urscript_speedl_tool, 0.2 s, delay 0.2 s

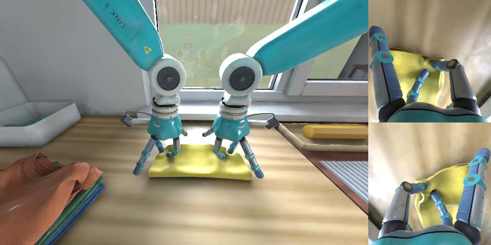R 119 259 276, 7 100 5, -83 8 -55, 14, tips 0 -14 122, 94 0 111, 0 13 121, -93 0 111. L -53 259 281, -8 100 6, -80 -10 60, 12, tips 0 13 121, 93 0 111, 0 -12 120, -94 0 111. Base. Head 0 30. Camera 275, 0 50 87, 100 0 0

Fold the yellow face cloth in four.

speedl(in_tool([-0.002, 0.008, -0.003, 0.00, 0.00, 0.00]), a=5) # right
rq_move(255) # right
set_thumb([0.000, 0.028, -0.015]) # right
set_index([-0.024, 0.000, 0.020]) # right
set_middle([0.000, -0.036, -0.026]) # right
set_ring([0.026, 0.000, 0.021]) # right
speedl(in_tool([-0.002, -0.006, -0.001, 0.00, 0.00, 0.00]), a=5) # left
rq_move(255) # left
set_thumb([0.000, -0.056, -0.031]) # left
set_index([-0.022, 0.000, 0.016]) # left
set_middle([0.000, 0.073, -0.048]) # left
set_ring([0.023, 0.000, 0.018]) # left
set_base([0.000, 0.000, 0.00])
set_head([0.00, 0.00])
